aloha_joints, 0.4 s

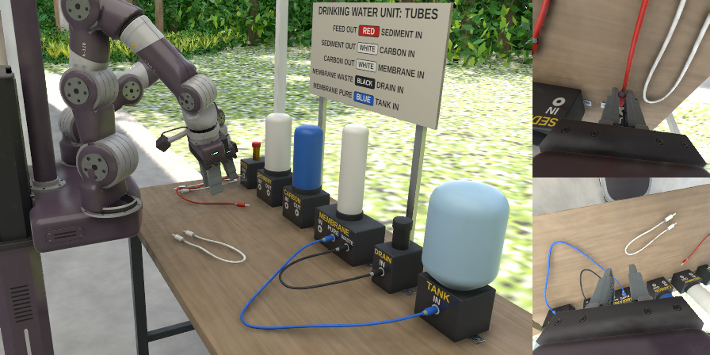R joints 40 -10 4 140 24 46 -57, 271 -276 254, 22 20 -96, -4 98 20, 28. L joints 15 56 -6 96 16 18 -30, 567 307 59, 30 -1 -95, 0 100 -1, 13. Torso joints 669. Base. Camera -117 -1291 636, 43 84 -32, 89 -45 2
[0.265, 0.972, -0.103, 1.679, 0.275, 0.312, -0.517, 0.14, 0.691, -0.180, 0.075, 2.442, 0.420, 0.810, -1.003, 0.30, 0.669, 0.000, 0.000, 0.000]

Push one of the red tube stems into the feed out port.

[0.286, 1.011, -0.111, 1.622, 0.264, 0.336, -0.524, 0.00, 0.690, -0.180, 0.075, 2.442, 0.419, 0.809, -1.002, 0.30, 0.669, 0.000, 0.000, 0.000]
